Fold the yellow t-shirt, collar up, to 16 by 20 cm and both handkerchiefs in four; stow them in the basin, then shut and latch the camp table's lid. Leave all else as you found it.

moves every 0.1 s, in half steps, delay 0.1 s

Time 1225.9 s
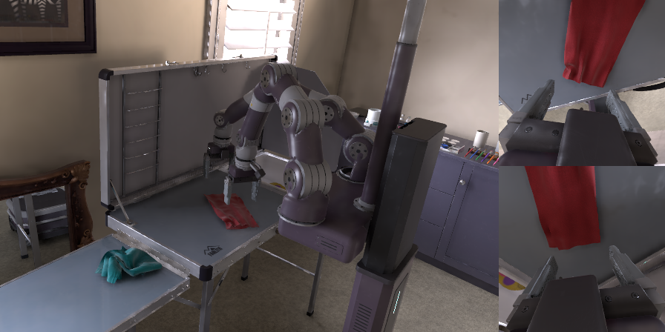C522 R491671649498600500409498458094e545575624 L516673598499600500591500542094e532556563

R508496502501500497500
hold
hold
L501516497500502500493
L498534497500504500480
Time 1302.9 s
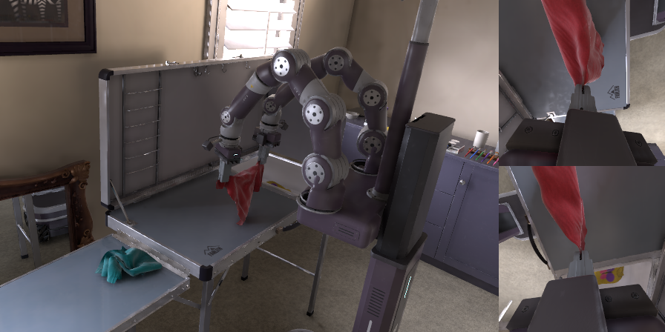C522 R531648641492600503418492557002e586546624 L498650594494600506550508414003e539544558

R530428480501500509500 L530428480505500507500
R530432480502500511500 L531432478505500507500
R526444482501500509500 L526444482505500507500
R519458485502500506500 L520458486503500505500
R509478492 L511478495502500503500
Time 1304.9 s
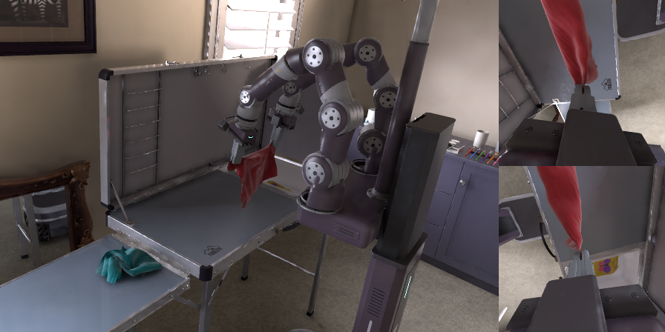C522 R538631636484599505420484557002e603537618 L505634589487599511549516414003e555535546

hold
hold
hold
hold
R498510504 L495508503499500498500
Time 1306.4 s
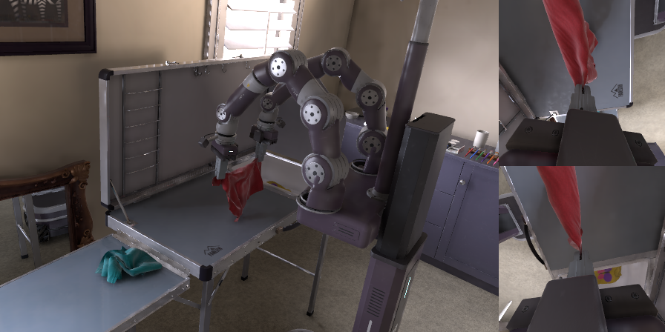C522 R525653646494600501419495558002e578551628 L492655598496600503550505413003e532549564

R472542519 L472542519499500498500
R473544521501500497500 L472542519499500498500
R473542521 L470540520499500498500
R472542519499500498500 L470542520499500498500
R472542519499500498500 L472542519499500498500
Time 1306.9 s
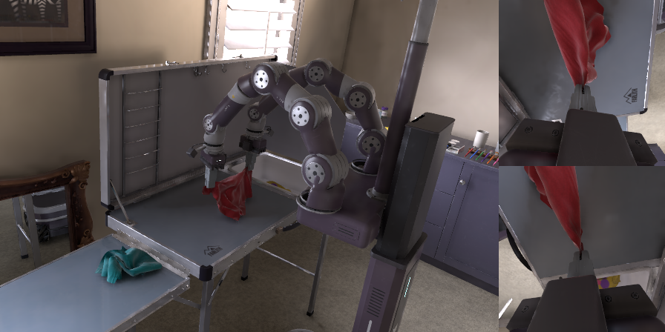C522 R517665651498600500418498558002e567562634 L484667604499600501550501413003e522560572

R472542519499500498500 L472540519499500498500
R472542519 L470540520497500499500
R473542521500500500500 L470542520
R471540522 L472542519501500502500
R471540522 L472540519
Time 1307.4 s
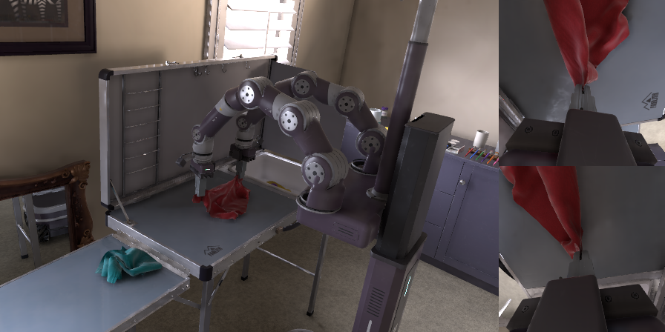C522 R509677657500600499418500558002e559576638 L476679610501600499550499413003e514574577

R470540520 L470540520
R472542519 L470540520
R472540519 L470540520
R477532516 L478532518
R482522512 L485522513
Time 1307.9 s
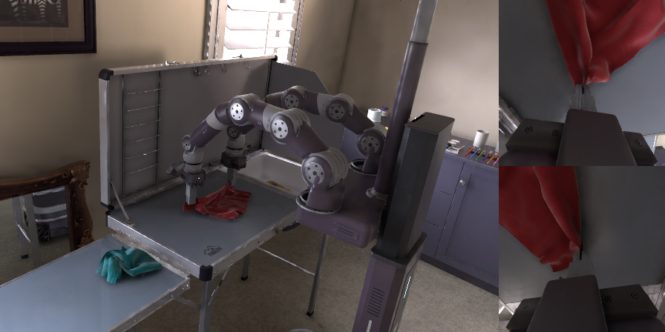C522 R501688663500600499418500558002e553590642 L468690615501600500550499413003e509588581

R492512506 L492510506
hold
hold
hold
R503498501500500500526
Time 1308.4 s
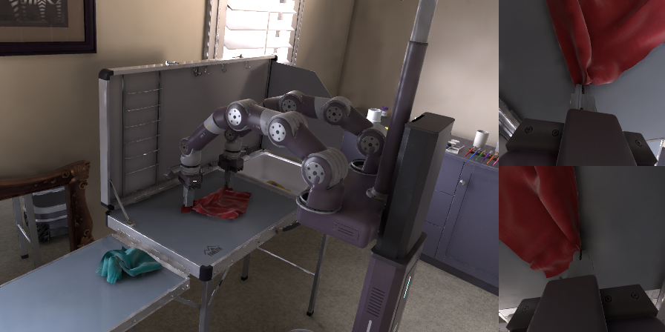C522 R500690663499600500418500558002e552593642 L467692616500600500550500413003e508590582

hold
hold
hold
hold
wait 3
R504474502
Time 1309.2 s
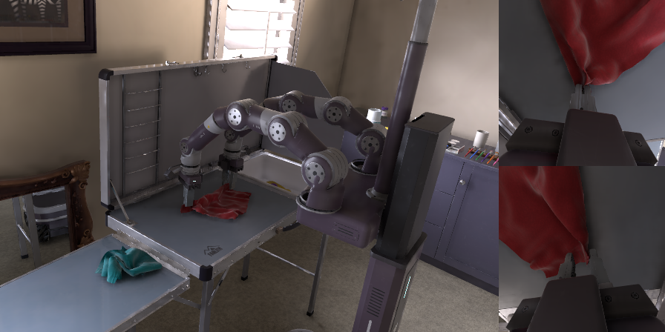C522 R500690664499600500418500558028e552593642 L467692616500600500550500413003e508590582

R506450505502500499500
R506440505502504499500
R507440500501510497500
R513448491499520498500
R522460480500528500503
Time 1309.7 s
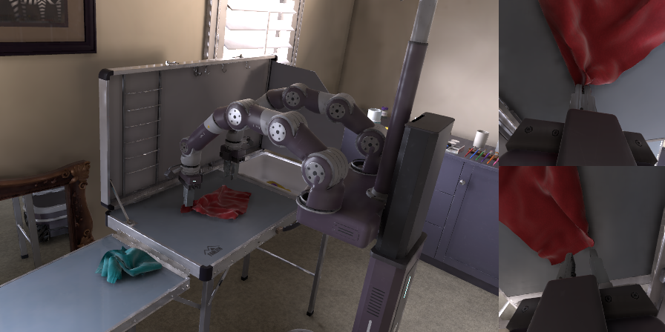C522 R501677664500600500422500562028e556582641 L467692616500600500550500413003e508590582

R533468470500532500500
R539472461500534500500
R543476456499532498500
R545480452499532498500
R545488452499532498500
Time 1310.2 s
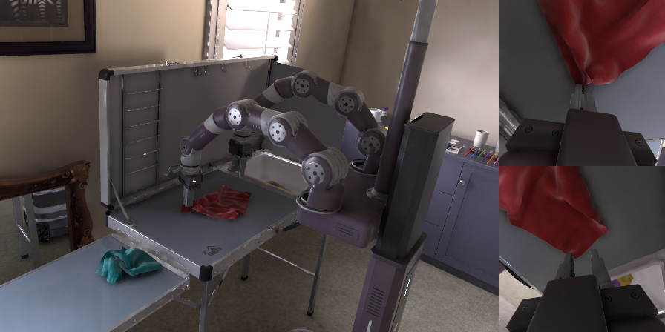C522 R510670655500600500444500583031e562568635 L467692616500600500550500413003e508590582

R543492453499532498500
R539494454500534500500
R533498453500532500500
R533500448499532498500
R530498448499532498500
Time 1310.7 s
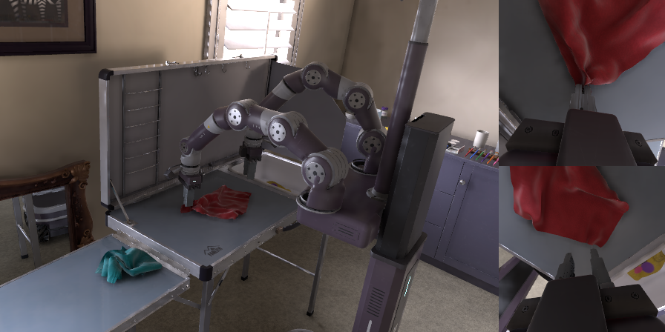C522 R520669642500600501472499596031e567561628 L467692616500600500550500413003e508590582

R530498445499532498500
R529498444500532500503
R529498439500532500500
R525498441498530501500
R521498449497526499500
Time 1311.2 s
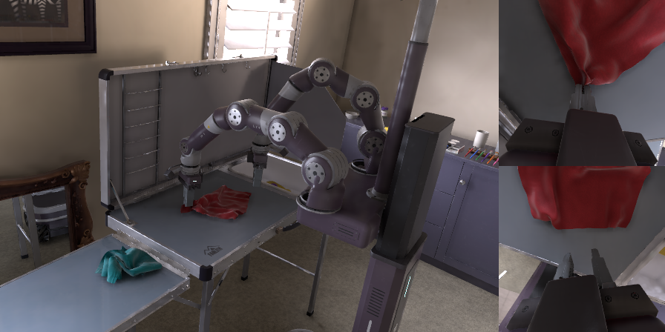C522 R528669627500600501502499600034e571557620 L467692616500600500550500413003e508591582

R516498463499520498500
R510498479
hold
L503498501
hold
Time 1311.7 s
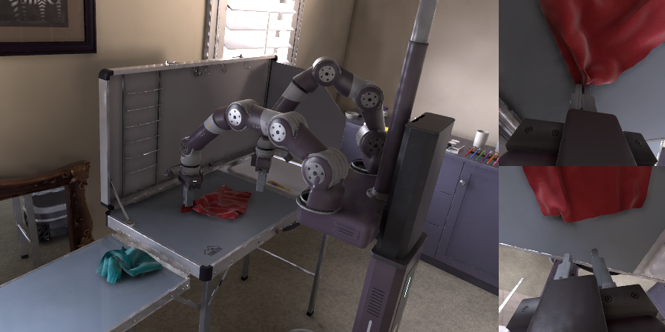C522 R530669620500600501514499599034e572556617 L467692616500600500550500413003e508591582

R501500497500500500505
R492506491
R479512488500500500514
R468520481
R461528476498500501510
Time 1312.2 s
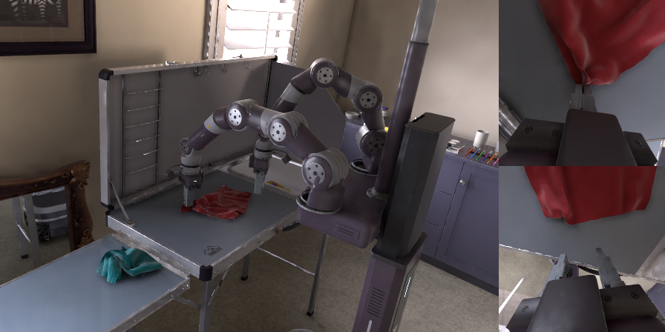C522 R527671618501600501514499599050e568560616 L467692616500600500550500413003e508590582

R457528473
R457526473499502503506
R464522479
R474518484
R487508492
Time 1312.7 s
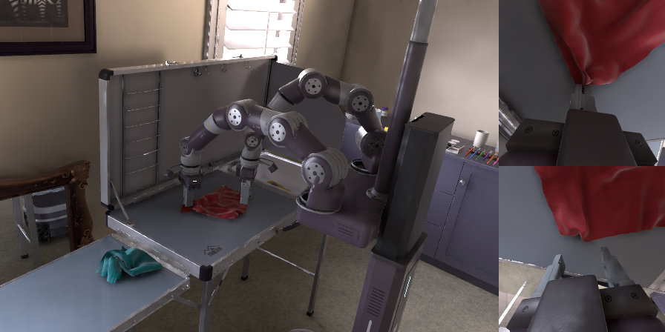C522 R516678612501600500515500599066e560569612 L467692616500600500550500413003e508590582

R498502497
hold
R502498499
R500498500500500500491
R490504500499498503500
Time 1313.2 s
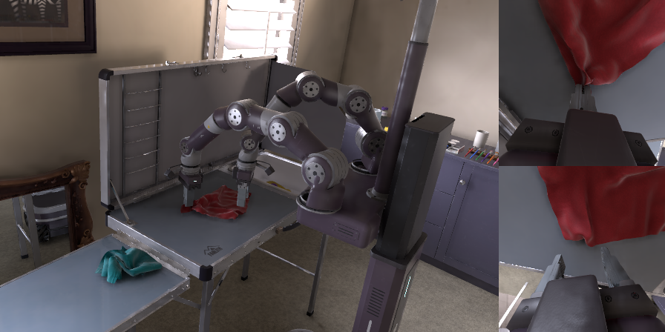C522 R515679611500600500515500599065e560569612 L467692616500600500550500413003e508590582

R479514498501496504485
R472526495500494507500
R469534494501494509492
R475540495501494509500
R482542495
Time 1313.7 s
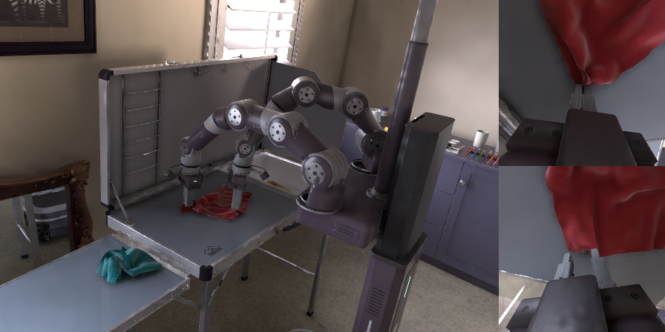C522 R508686610495600500511500599034e555577611 L467692616500600500550500413003e508590582

R491538497501498504500
R497528499
R502516499
hold
hold
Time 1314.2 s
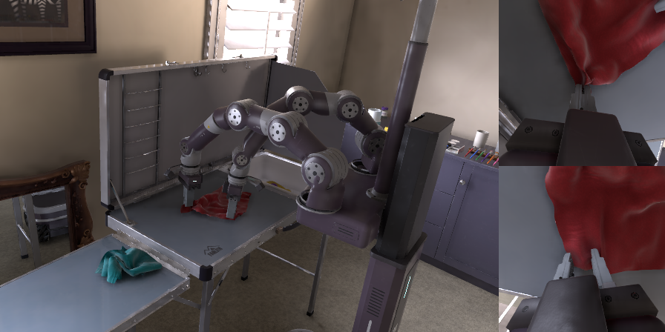C522 R505693609493600501509500600034e553582611 L467692616500600500550500413003e508590582

hold
hold
hold
R504498502
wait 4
R501502502
R501504502
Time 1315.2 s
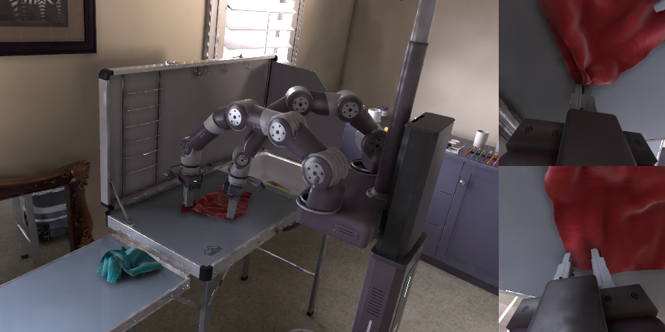C522 R505694610493600501509500600034e553582611 L467692616500600500550500413003e508590582

R502504499
R502504499
R502504499
R501502502
R503502501
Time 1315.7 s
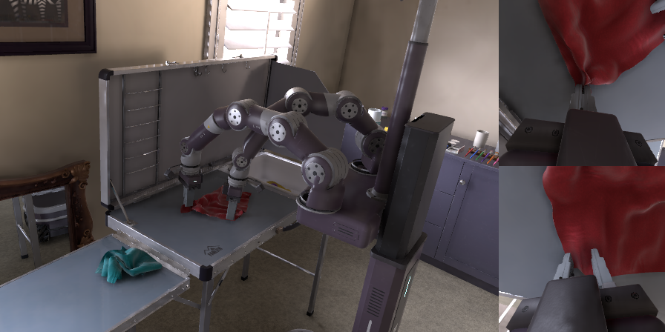C522 R505695610493600501509500600034e552583611 L467692616500600500550500413003e508590582

hold
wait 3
R503504501500500500490
hold
hold
hold
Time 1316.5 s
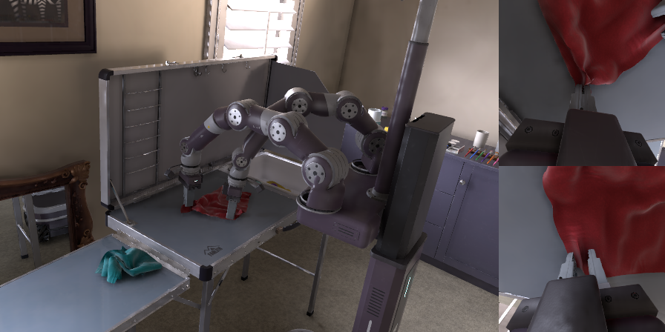C522 R505695610493600500509501600024e552584611 L467692616500600500550500413003e508591582

R503504501500500500490
R503504501500500500490
R504504502500500500494
hold
hold
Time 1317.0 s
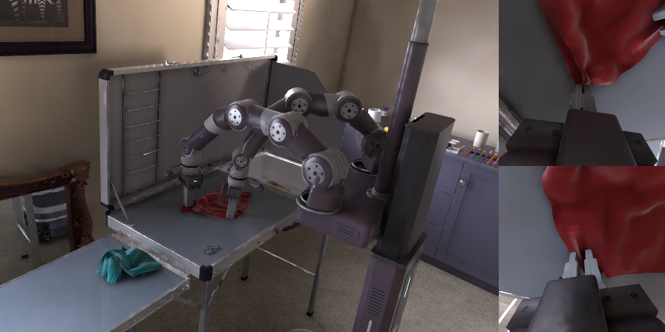C522 R505695610493600500509501600007e552584611 L467692616500600500550500413003e508591582

hold
R504506499503500501495
hold
R504504499500498500500
hold
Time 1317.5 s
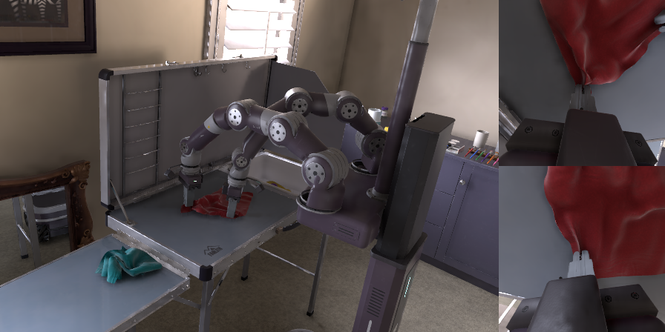C522 R505695610493600501509500600002e552584611 L467692616500600500550500413003e508591582

hold
hold
R508496504 L503494501500508500500
R511488509500496500500 L503488501501516502500
R512474514500494500500 L504480502502524503500
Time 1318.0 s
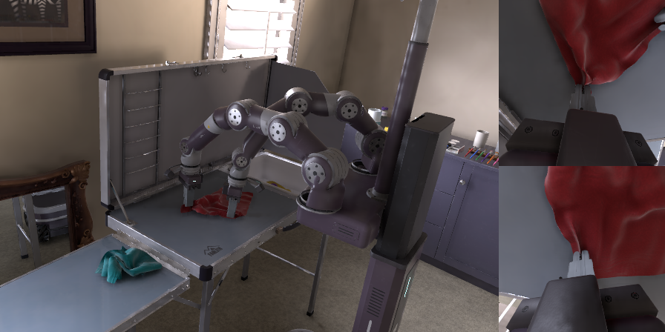C522 R506694610493600500508500600002e553582612 L467691616500600500546500411003e509589582

R515464519501494497500 L505474504502530503500
R518458522501492497500 L505468507501532504500
R518456522502492499500 L506466508499532503500
R518454522502492499500 L507464510501532502500
R519450524501492497500 L507460510502530503500
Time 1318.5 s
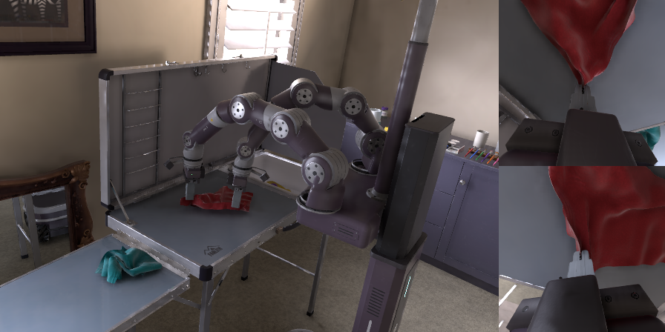C522 R509684616493600500501500600002e558573615 L467684618497600502519502402003e511583581

R520448522502494499500 L507456510502524503500
R522444521502498503500 L507450514503518505500
R523438523502500506500 L510442518503510505500
R525434522502500506500 L511434519506502505500
R528430522502500506500 L511426524506500505500
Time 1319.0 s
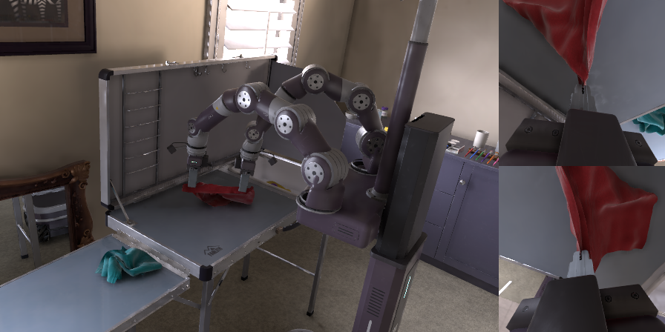C522 R515669622490600501498499600002e568559618 L469671622494600506502506400003e516573580

R530426523502502506500 L511422526506500505500
R531430524501502504500 L512426531506502505500
R534434528502502503500 L511428534506502505500
R533440531505502504500 L509434535507500507500
R534446535505502504500 L511442536507500507500
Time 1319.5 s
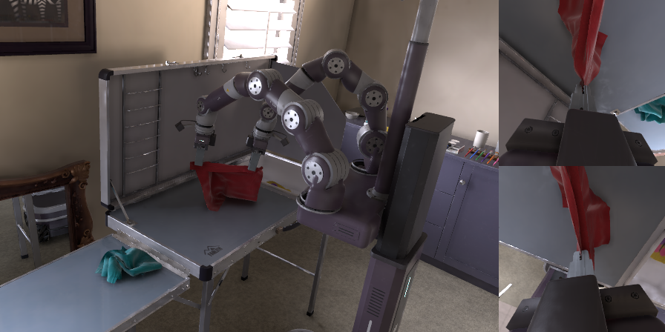C522 R522650629482598503499497600002e584546619 L473652630490599512500512401002e523563579

R533448541505502504500 L514446541507500507500
R533452545507502503500 L516448547509500506500
R537452550508502504500 L519450552509500506500
R537456554508502504500 L521452558509502506500
R538460559507502503500 L523456562510502508500
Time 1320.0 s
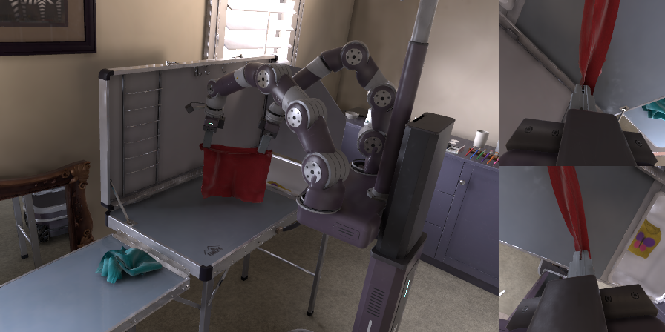C522 R529637641475597508501492600002e598540621 L479638643487597519499519402002e529559581

R536462560507502503500 L523460562510500508500
R534470552507502503500 L519468555509500506500
R526480538506502501500 L513478540
R516490520 L503486522
R509496506 L495494506502498503500
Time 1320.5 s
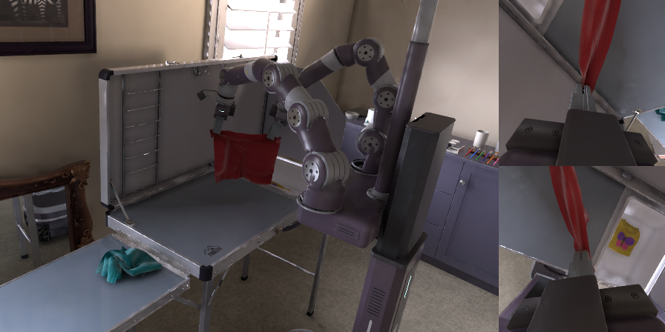C522 R536629654471595513502487599002e605537621 L486630657485596525497524403002e532560586

hold
hold
hold
hold
hold
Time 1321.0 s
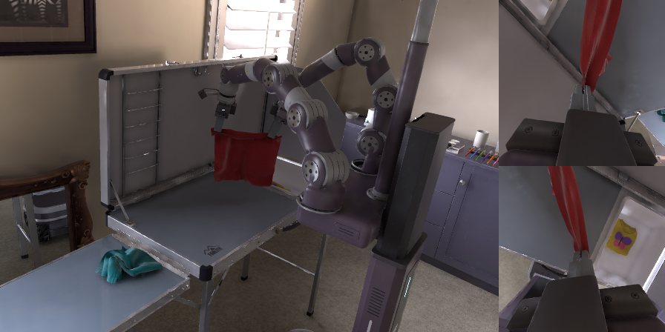C522 R536629655471595514502486599002e605537621 L486630657485596525497525403002e532560586

hold
hold
hold
hold
hold
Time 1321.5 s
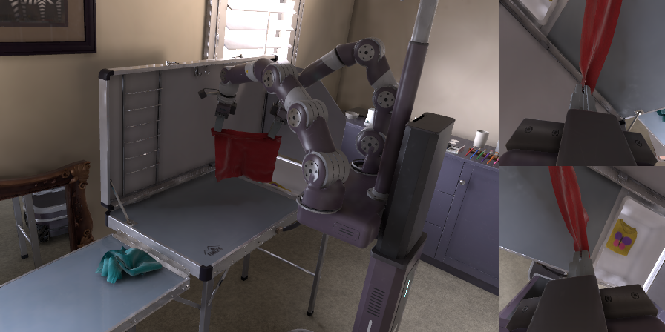C522 R536629655471595514502486599002e605537621 L486630657485596525497525403002e532560586

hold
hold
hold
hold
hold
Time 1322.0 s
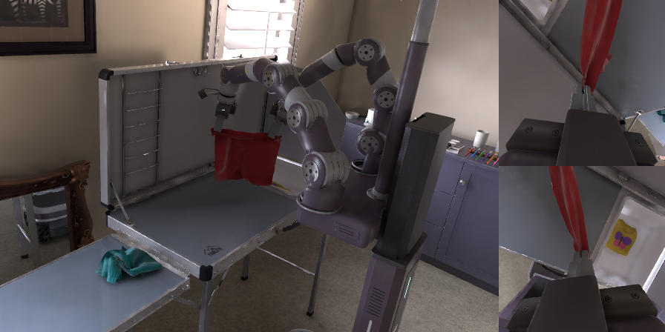C522 R536629655471595514502486599002e605537621 L486630657485596525497525403002e532560586

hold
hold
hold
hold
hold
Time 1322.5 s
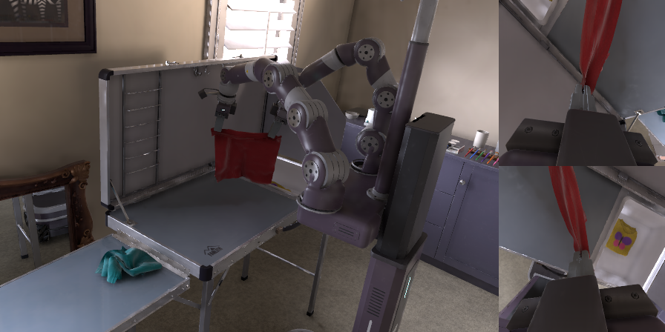C522 R536629655471595514502486599002e605537621 L486630657485596525497525403002e532560586

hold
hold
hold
R504512492499500496500 L494512492
R501524487497500492500 L495524486498498504500
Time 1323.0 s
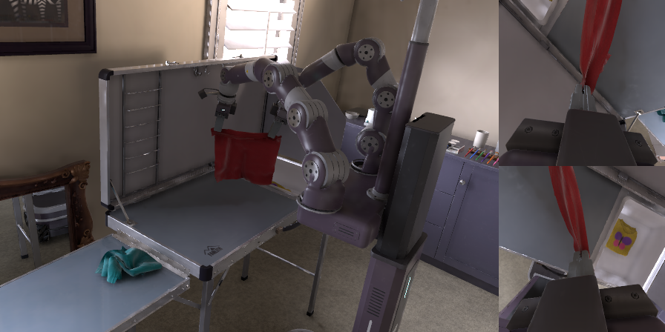C522 R536629655471595514502486599002e604537621 L486630657485596525497525403002e533560586

R498532480496500491500 L494534477496498505500
R495536472494500492500 L495540472495498503500
R497536463495500493500 L497536463496498501500
R501532456495500493500 L498532455494498499500
R504530449494500495500 L499530450493500497500
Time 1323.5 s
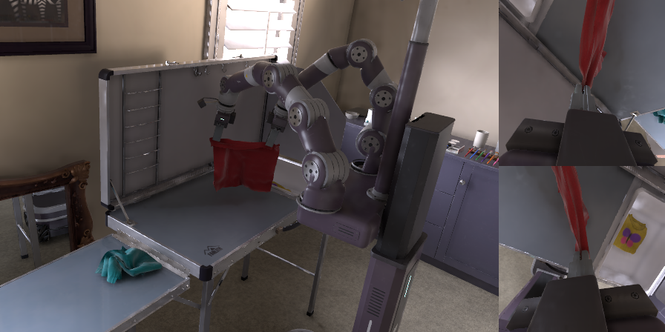C522 R535638648478597510502490599002e598540622 L486639650484596522498522402002e532559584

R505528448494500495500 L498528448493500497500
R504528449494500495500 L496526449493498497500
R504530449494500492500 L496530449493498497500
R504530449494500492500 L498528451493498497500
R504528449494500492500 L499528452493500497500
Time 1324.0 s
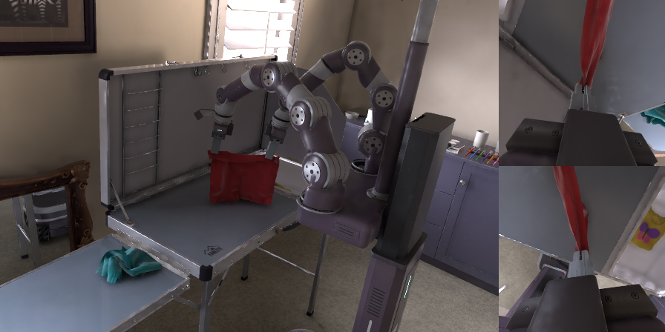C522 R535646635483598506501494600002e593542620 L486648637487598516499516401002e531558579

R504528449495500493500 L498528451493500497500
R503530452495500493500 L498528451493498497500
R503530452494500492500 L499528452493498497500
R503530452494500492500 L499528452493500497500
R503532452497500492500 L499530452493500497500
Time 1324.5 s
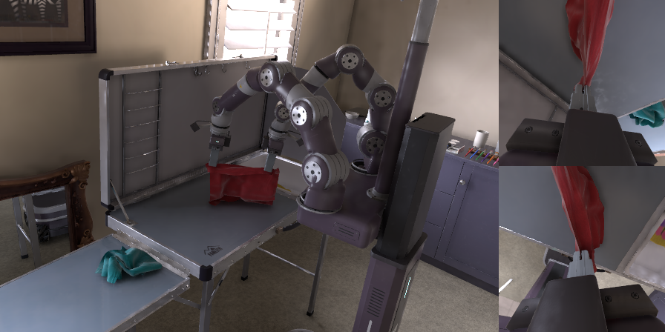C522 R535654622489599502501498600002e587546616 L485655624491599510499510400002e529558576

R504532453499500491500 L497532453492498496500
R504532453499500491500 L498532455494498495500
R504536453499500491500 L498534455494500495500
R504536456497500492500 L499534457493500497500
R505536458497500492500 L499534457493498497500
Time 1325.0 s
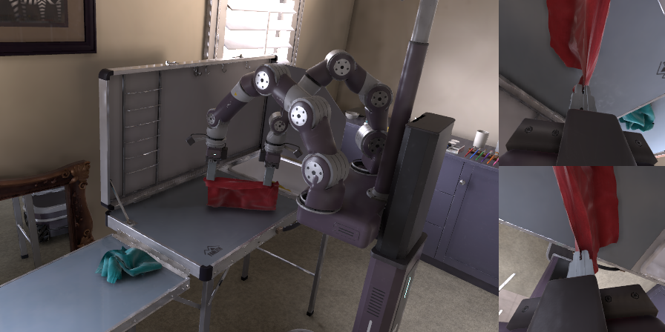C522 R535662610496600501501499600002e578551611 L485664612496600504499504400002e525560574

R504530463497500492500 L498528465495498496500
R505522472498500494500 L497520475
R504512485 L499512484497500499500
hold
hold
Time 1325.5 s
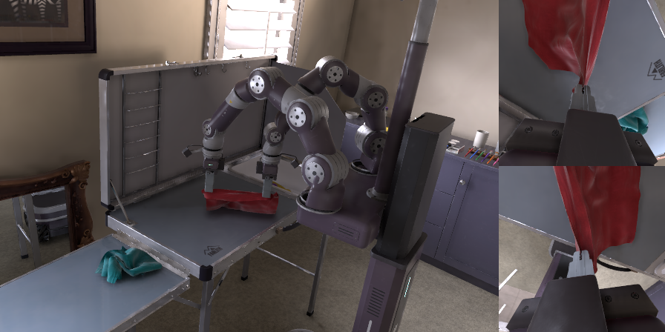C522 R535668603500600500501500600002e574555608 L485670605499600500500500400002e522562573

hold
hold
R505488507 L500486510502500503500
R502474518501500502500 L502470520
R503462529501500504500 L504456531503498505500
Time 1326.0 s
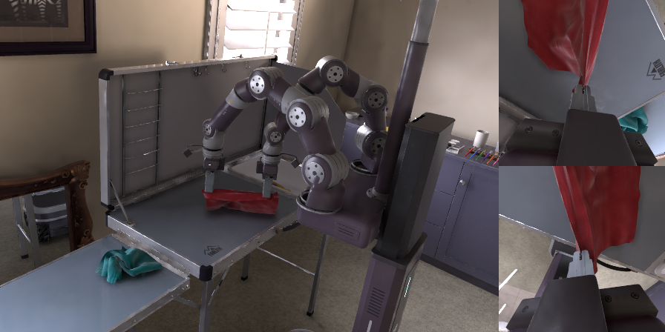C522 R535666604500600500501500600002e576553609 L485668607498600501499501400002e524561573

R501452536502500506500 L506448537503498505500
R499446537502500506500 L506444540505500504500
R499444537502500506500 L503442539505500504500
R499442537501500509500 L504438541506500505500
R498438540502500511500 L503436544507500507500
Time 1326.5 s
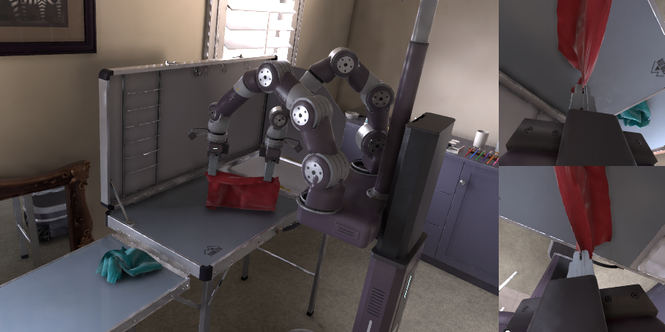C522 R535653614494600500501500600002e587545614 L486654617494600505500505400002e530555573

R498434540504500509500 L503434547509500506500
R498434540504500509500 L502434545509500506500
R499438537505500511500 L498440540510500508500
R501448536504498509500 L501448533509498506500
R502460535505494507500 L504460519508494504500
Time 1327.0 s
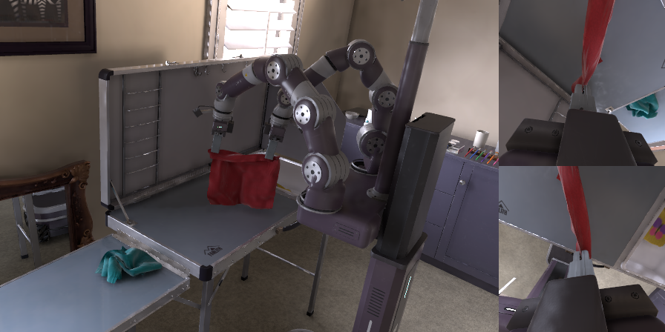C522 R534636625483599503500497600002e600538616 L486638629488598513499513401002e534551573

R505472535505488504500 L506472508506488501500
R508480533507482500500 L510480500504482499500
R509482535509478499500 L514484495505478497500
R509484535509476499500 L518486490504476495500
R511486534506476498500 L521486488504474495500
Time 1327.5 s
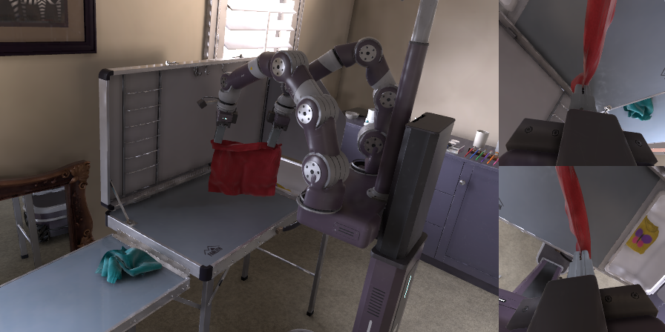C522 R536630635481598505485492599002e604537618 L489631630486598516514518403002e538548571

R512488531508476497500 L524488489504476495500
R510490529509476499500 L523490487504476495500
R508494529509476499500 L523492487502476496500
R507494527508476497500 L523496487502476496500
R503496525505478497500 L522496490504476495500
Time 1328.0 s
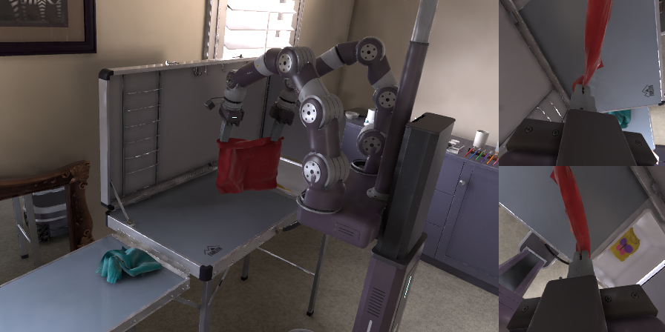C522 R538627644481598507462486592002e605536619 L494629627486598516537521409002e542544567

R500496522505476497500 L522496490504476495500
R498498521506476498500 L522496490501476494500
R498498521506476498500 L524498489501476494500
R500498522505476497500 L525498487501476494500
R499496520505476497500 L525498487501476494500
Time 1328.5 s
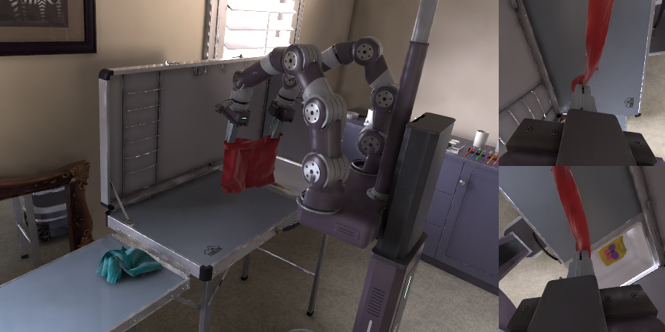C522 R538627650482598507442484580002e602537622 L500629624487598516558521421002e545542565

R496496519505476497500 L526496489503476493500
R495498521505476497500 L526498489504476495500
R494498519505476497500 L525498487502476496500
R495498518505476497500 L525498487501476494500
R495498518506476498500 L526496489503476493500
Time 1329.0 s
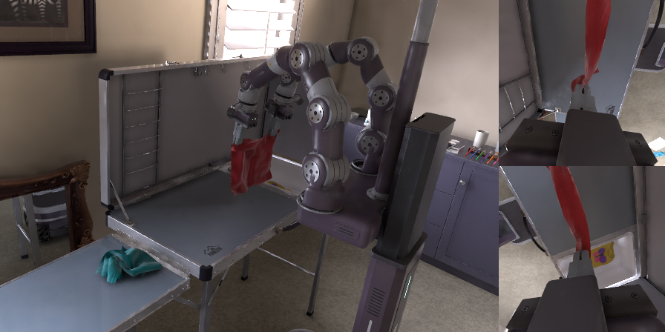C522 R536627656485599507425483564002e599538624 L507628621488598515575519437002e549540561

R494498516505476497500 L528498491503476493500
R495498513505476497500 L528498491501476494500
R492498513505476497500 L528498491501476494500
R494498512506476498500 L528498491504476495500
R494498512506476498500 L527500493504476495500
